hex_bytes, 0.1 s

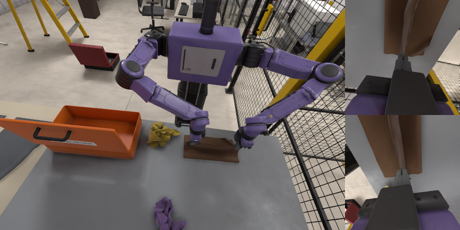R 140 743 410, 0 100 1, -8 1 -100, 3. L 378 743 388, 0 100 1, 9 -1 100, 3. Base. Camera 1657, 4 78 62, 100 -4 0

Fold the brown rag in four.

7F882A7FD800800800F4A8057D77FF800800800F447CF800800
